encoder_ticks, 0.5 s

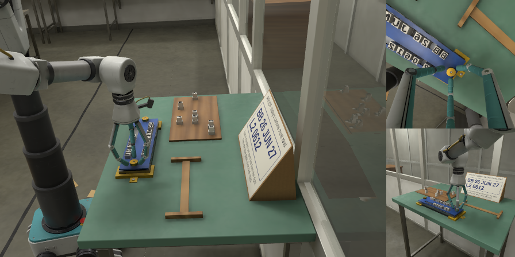R joints 21 78 -54 129 59 -73 149, 360 -378 49, 0 0 -100, -13 -99 0, 33, tips 0 -23 199, 20 12 200, -20 12 199. Torso joints 524. Base. Camera 382 -1311 680, 16 85 -50, 98 -21 -5
2288,2937,1430,3513,2724,1215,3739,33,0,-23,199,20,12,200,-20,12,199,524,0,0,2048

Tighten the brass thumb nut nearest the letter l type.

2284,2931,1427,3504,2717,1220,3736,33,0,-23,199,20,12,200,-21,12,199,524,0,0,2048
